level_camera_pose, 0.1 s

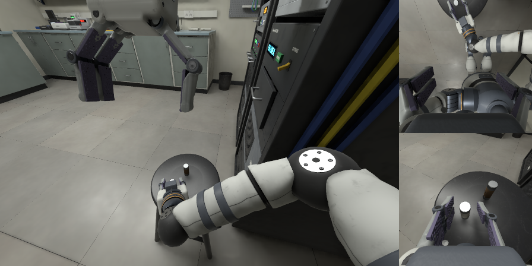R -100 464 262, -22 63 75, 96 0 28, 50. L -81 87 163, -9 92 -39, 97 0 -23, 120. Camera 962, 0 64 77, 100 0 0
R475616315478563575596500528050 L480522291491592461597500477120

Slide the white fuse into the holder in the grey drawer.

R475616315478563575596500528010
